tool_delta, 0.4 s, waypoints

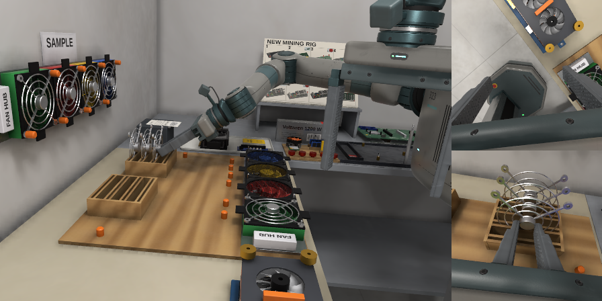R -158 318 979, -81 59 5, 6 0 100, 27. L 216 159 446, 0 100 0, -83 0 55, 128. Base. Camera 385, 2 30 95, 100 -6 0

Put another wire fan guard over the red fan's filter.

R514500489500500500473 B500500500
